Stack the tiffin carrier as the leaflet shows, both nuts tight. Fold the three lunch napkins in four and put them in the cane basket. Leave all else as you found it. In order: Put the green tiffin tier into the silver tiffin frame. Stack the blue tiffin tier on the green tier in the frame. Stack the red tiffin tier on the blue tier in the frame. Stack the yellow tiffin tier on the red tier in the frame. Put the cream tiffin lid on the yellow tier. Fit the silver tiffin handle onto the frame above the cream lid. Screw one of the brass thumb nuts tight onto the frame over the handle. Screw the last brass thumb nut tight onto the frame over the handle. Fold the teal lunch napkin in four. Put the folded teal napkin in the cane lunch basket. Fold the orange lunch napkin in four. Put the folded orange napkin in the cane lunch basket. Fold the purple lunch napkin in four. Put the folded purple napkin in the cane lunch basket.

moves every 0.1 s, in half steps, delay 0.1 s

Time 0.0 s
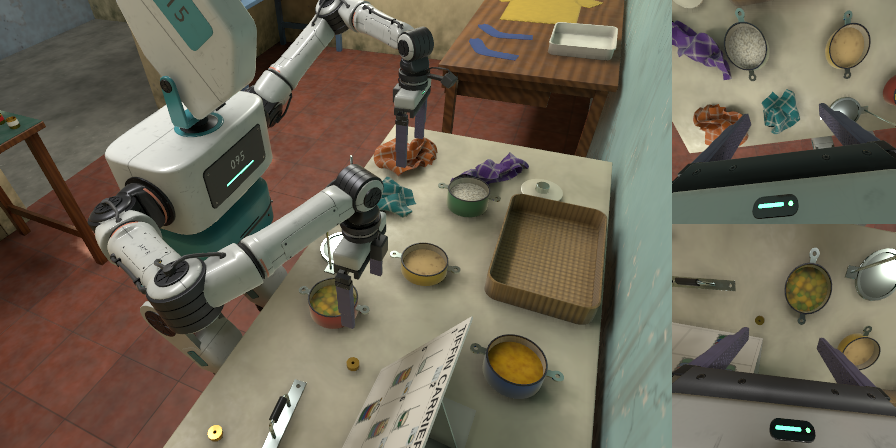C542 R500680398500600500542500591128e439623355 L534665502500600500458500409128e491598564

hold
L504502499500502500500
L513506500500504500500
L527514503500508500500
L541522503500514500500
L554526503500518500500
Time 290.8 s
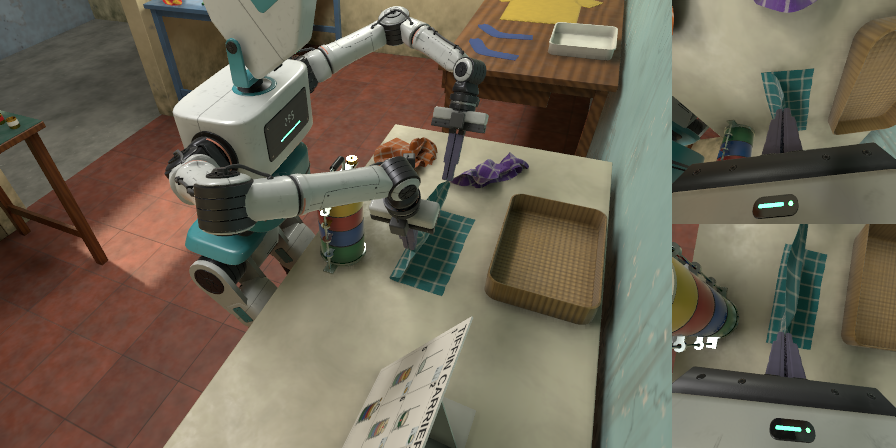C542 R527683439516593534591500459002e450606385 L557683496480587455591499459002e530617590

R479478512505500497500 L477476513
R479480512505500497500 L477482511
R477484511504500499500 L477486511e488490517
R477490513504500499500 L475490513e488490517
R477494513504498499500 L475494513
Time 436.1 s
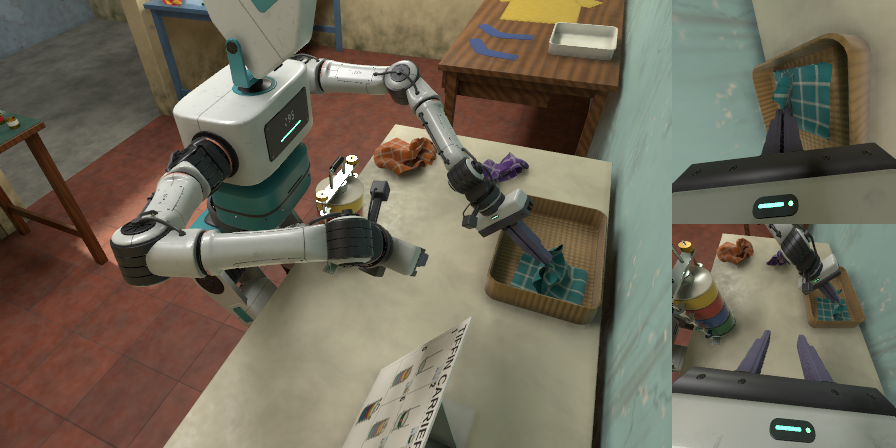C542 R523659406540571558583500444050e421618372 L603699434567565463443576532003e532630525

L482530511504504508500
L482530509504504508500
L485526508504502508500
L487520506503502505500
L492514506501502503500
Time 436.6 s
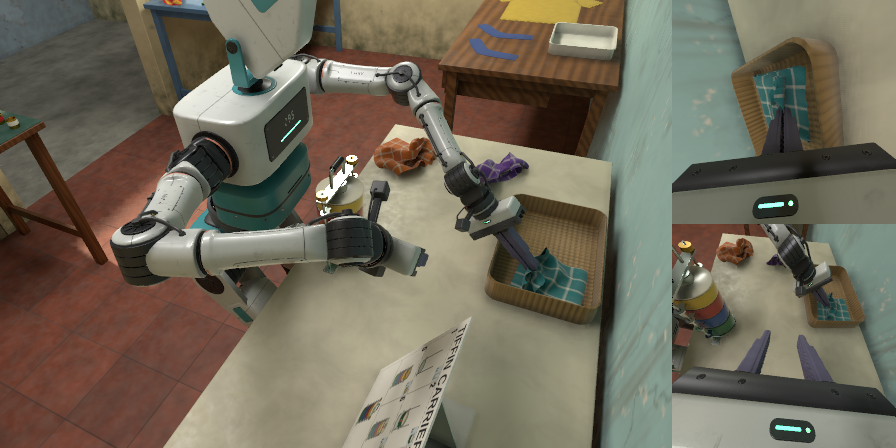C542 R523659406540571558583500444050e421618372 L598707437561571464439571536003e533632527

hold
L500502500
hold
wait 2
L500500500500500500512
hold
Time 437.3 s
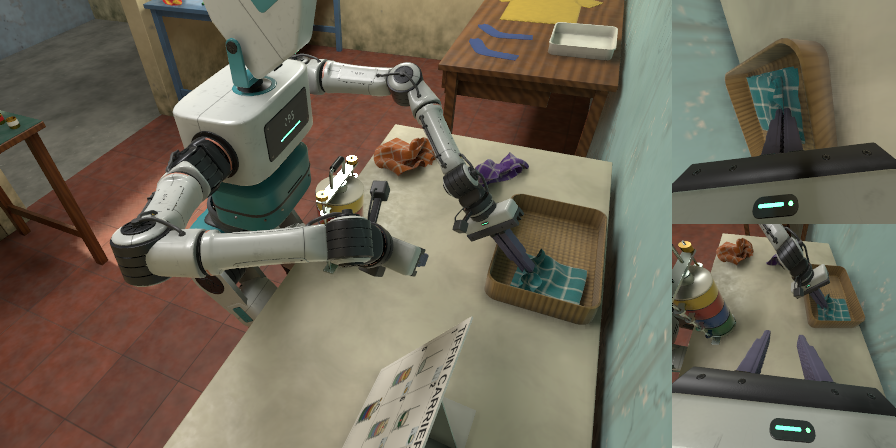C542 R523659406540571558583500444050e421618372 L598708437560571464439570537003e533632527

hold
hold
hold
hold
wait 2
L500500500501500503500
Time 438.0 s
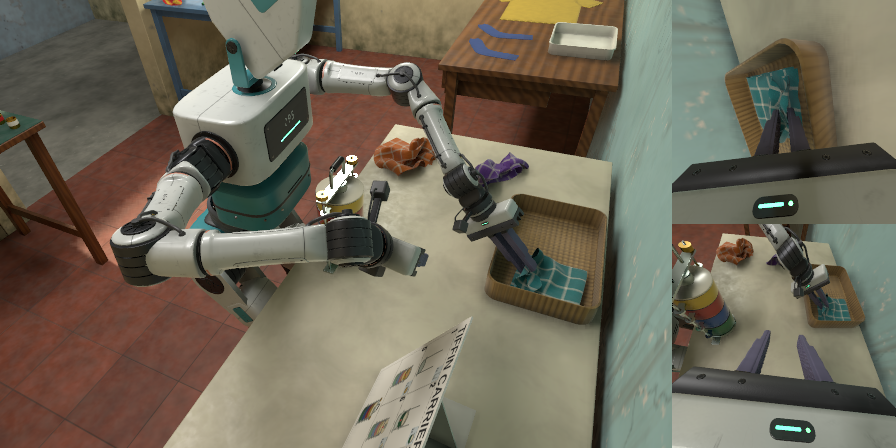C542 R523659406540571558583500444050e421618372 L598708437560571464439570537015e533632527

L497500501503500505500
L495502503506500508500
L494502504508500513500
L494502506511500516500
L492504506511500518500
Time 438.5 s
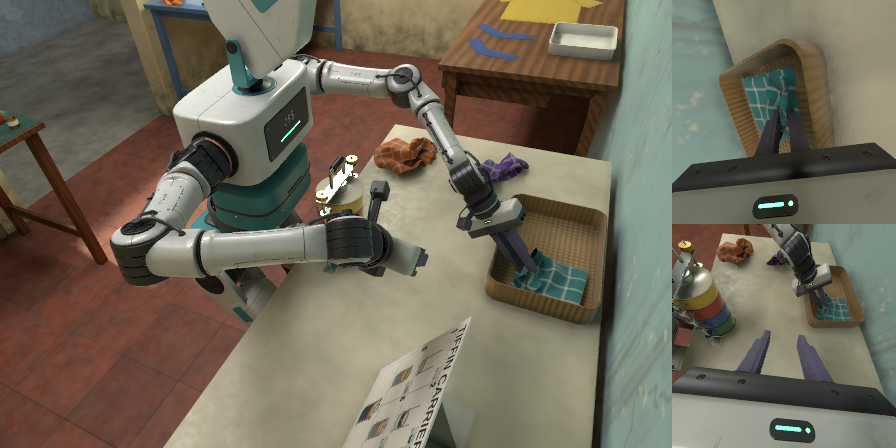C542 R523659406540571558583500444050e421618372 L597708438553579469432561541015e532633525

L487504506511500518500
L484504509511500516500
L484500509509500516500
L484496511508500515500
L485490512507500511500
